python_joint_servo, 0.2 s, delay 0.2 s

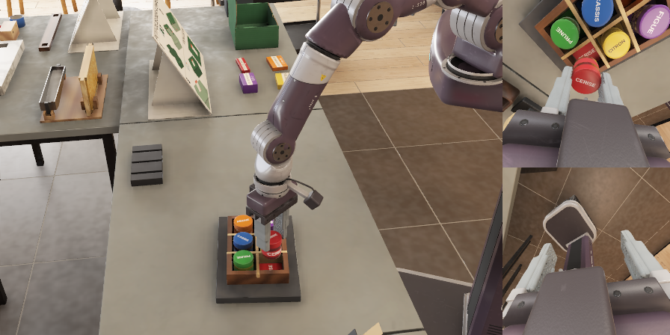R joints 36 4 32 129 -1 16 -12, 252 -327 1082, -1 0 -100, -38 -92 0, 94. L joints 44 52 36 61 0 30 -69, 387 505 916, 0 1 -100, -43 -91 0, 40. Torso joints 866. Base. Camera 143 1344 1707, 26 -77 -58, -95 -31 -1
right.servo_j([0.625, 0.066, 0.553, 2.251, -0.015, 0.275, -0.218])
right.gripper.move(0.094)
left.servo_j([0.768, 0.914, 0.630, 1.064, -0.006, 0.528, -1.202])
left.gripper.move(0.040)
torso.move(0.866)
base.move(0.000, 0.000, 0.000)

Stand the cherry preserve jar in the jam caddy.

right.servo_j([0.626, 0.066, 0.553, 2.251, -0.015, 0.275, -0.219])
left.servo_j([0.767, 1.055, 0.610, 0.973, -0.008, 0.499, -1.208])
left.gripper.move(0.030)
